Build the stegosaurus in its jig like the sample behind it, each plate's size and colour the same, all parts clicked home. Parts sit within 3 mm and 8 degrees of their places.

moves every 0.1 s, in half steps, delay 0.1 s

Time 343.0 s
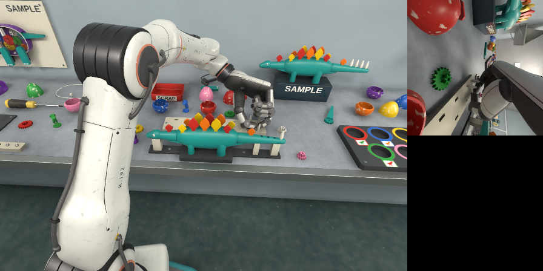C540 R545617397519570431596501528000t525553655i526578657m509562596r486559585l469557577e468534336

R498500501
hold
hold
hold
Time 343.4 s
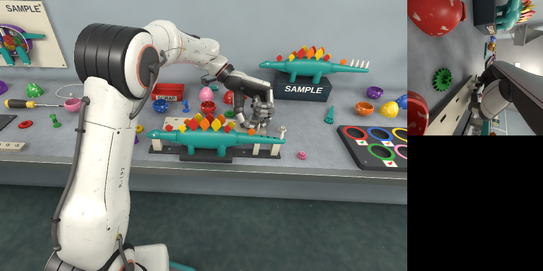C540 R545617398519570431596501528000t525553655i526578657m509562596r486559585l469557577e468534337

Rt500501499i500499499
Rt500499500i500499500
Ri500501500
Rt500498500i500502500
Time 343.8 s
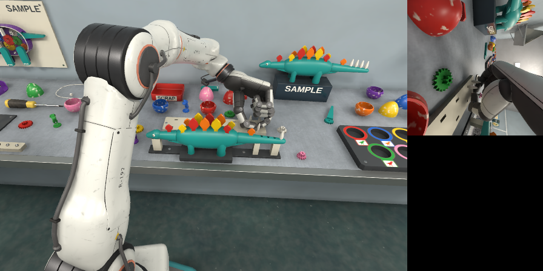C540 R545617398519570431596501528000t525553655i526578657m509562596r486559585l469557577e468534337

Rt500496500i499506500m500500502r500500502l500499502
Rt500493500i499508499m500500503r500498504l501498503
Rt500496500m500500503r500498504l501499505
Rm500500503r500498504l501499503
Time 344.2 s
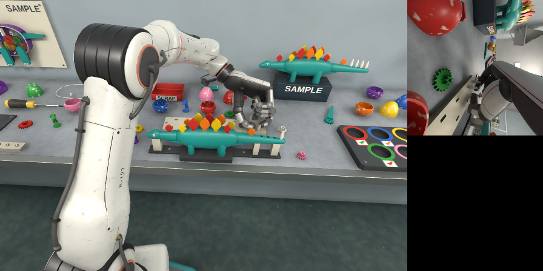C540 R545617398519570431596501528006t525547655i525586656m509562599r486557589l470555581e468534337

Rm500500503r500500503l500500503
Rm500500503r500500503l500500502
Rm500500503l500500502
Rm500500503r500501502
R498494501m500500503
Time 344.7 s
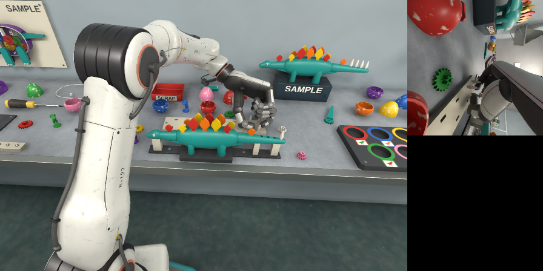C540 R545617398519570431596501528006t525547655i525587656m509562603r486556593l469555584e468534337

R498486504
R497476505
R498464504
R497446502
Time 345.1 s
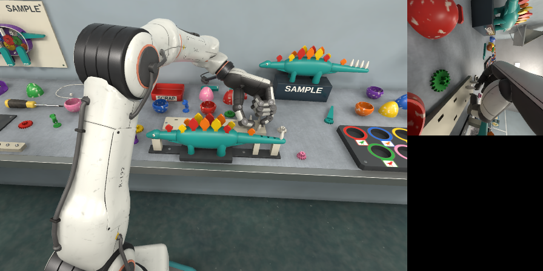C540 R544613399519570431596501528006t525547655i525587656m509562605r486557594l469555584e468534336

R498426501
R500424500
R499438498
R499462498
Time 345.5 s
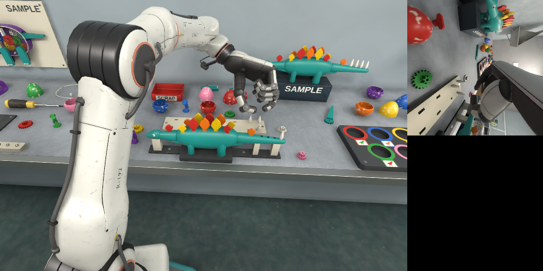C540 R544599400520570431596501528006t525547655i525587656m509562605r486557594l469555584e467533334

R499482498
hold
hold
hold
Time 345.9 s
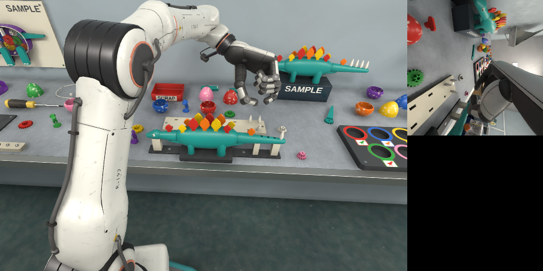C540 R544596400519570431596501528006t525547655i525587656m509562605r486557594l469555584e467533334

Rt500495506i498506508
Rt499479518i496525520
Rt500457522i495547520
Rt501450513i498546509
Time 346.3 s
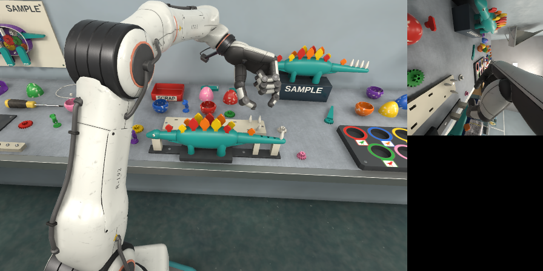C540 R544596400520570431596501528044t524524674i520616678m509562605r486557594l469555584e467533334

Rt498461502i501527500
Ri502514497
Rt497493498
hold
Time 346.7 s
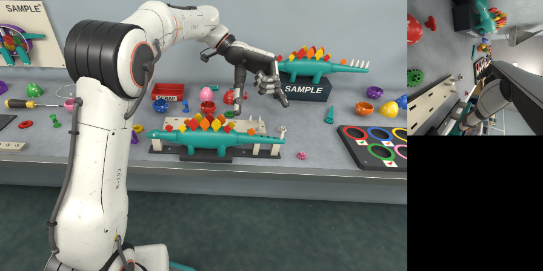C540 R544596400520569431596501528098t522485676i522647676m509562605r486557594l469555584e467533334

hold
Rt500502501i500498501
Rt500511501i500487502
Rt500516501i500482502
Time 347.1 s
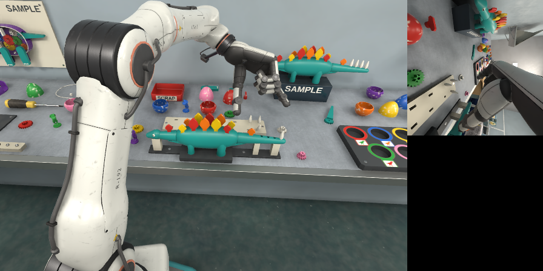C540 R544596400520570431596501528092t522489676i522643678m509562605r486557594l469555584e467533334

Rt500513500i500486500
Rt500511500i500489500
Rt500513500i500488500
Rt500515500i500487500
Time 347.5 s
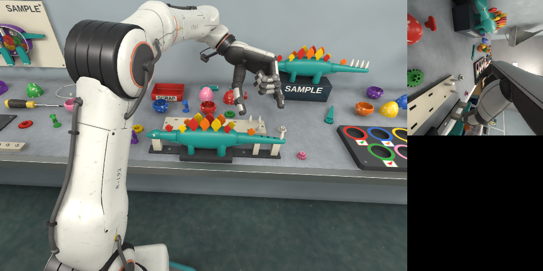C540 R544596400520570431596501528064t522507677i522624678m509562605r486557594l469555584e467533334

Rt500512500i500488500
Rt500511500i500488500
Rt500510500i500488500
Rt500509500i500488500
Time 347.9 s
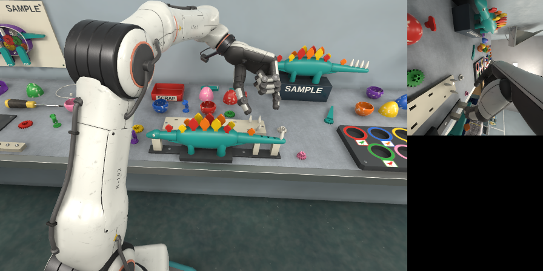C540 R544596400520570431596501528041t522523677i522607678m509562605r486557594l469555584e467533334

Rt500509500i500488500
Rt500509500i500488500
Rt500510500i500488500
Rt500510500i500493500
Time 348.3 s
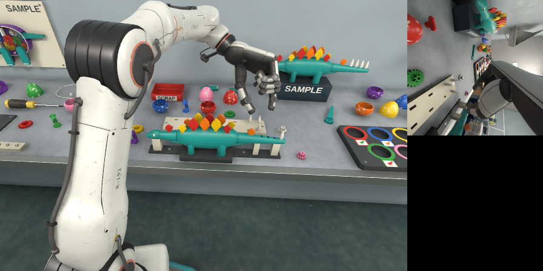C540 R544596400520570431596501528022t522534677i522592678m509562605r486557594l469555584e467533334

Rt500511500i500494500
Rt500507500i500499500
Rt500502499i501494499m500500499r499500499l501500499
Rt500501500i500498500m499500500r499500500l501500500
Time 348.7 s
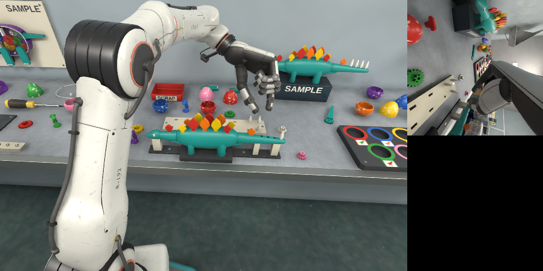C540 R544596400519570431596501528009t522544676i522587678m509562605r486557594l470555584e467533334

Ri500499500
Rt500504499i500497499m500500499r500500499l500500499
Rt499502500i499501500m500500501r501500500l500500501
Rt500501500i500499500l501500500
Rt500504499i500496499m500500498r500500498l501501498
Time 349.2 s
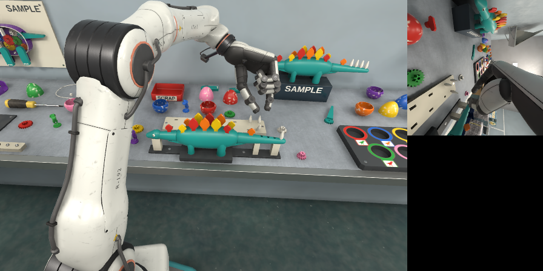C540 R544596400520570431596501528006t521546676i522585678m509562605r486557593l470555584e467533334

Rt500501500i500501500m500501500r499500500l501500500
Rm500500501l500500501
hold
Rr500500501
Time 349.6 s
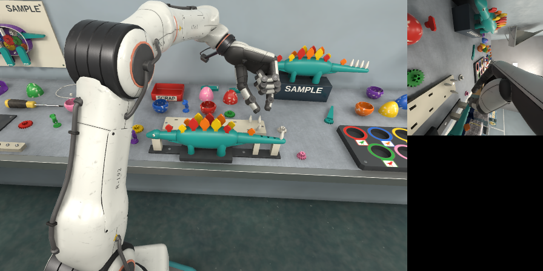C540 R544596400519570431596501528005t522547676i522585678m509562606r486557593l470555584e467533334

R505500496502490499500
R512502496507472499500
R516502495514456502500
R517502492517446502500
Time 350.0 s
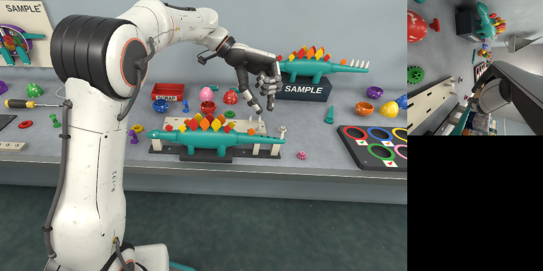C540 R547597400531572438589500546005t521547676i522585678m509562606r486557594l470555585e464528325

R514504492518442504500
R507506492521442507500
R497506490520442510500
R487506487519440511500
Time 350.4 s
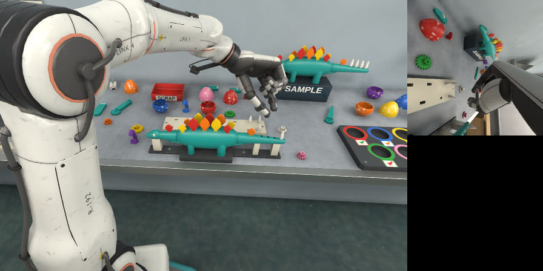C540 R550599400549580465562496578005t522547676i522585678m509562606r486557594l470555585e458521303

R484502490515450509500
R485500491512462509500
R487502493509470508500
R488502491508472507500
